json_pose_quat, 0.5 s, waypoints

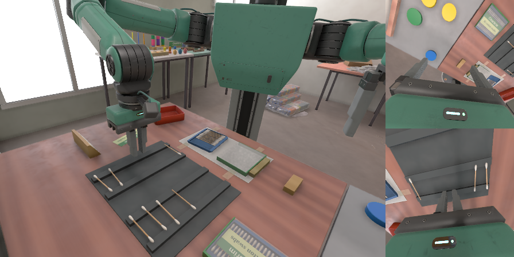R 593 -201 50, 0 -1 -100, 90 -43 0, 13. L 598 258 212, 0 0 -100, 0 -100 0, 110. Camera 946 56 351, -83 -28 -49, -35 94 6
{"right": {"position": [0.593, -0.201, 0.050], "rotation": [0.002, 0.845, 0.534, -0.002], "gripper": 0.013}, "left": {"position": [0.598, 0.258, 0.212], "rotation": [0.000, -1.000, 0.000, 0.001], "gripper": 0.110}}

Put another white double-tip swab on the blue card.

{"right": {"position": [0.655, -0.237, 0.030], "rotation": [0.001, 0.855, 0.519, 0.001]}}
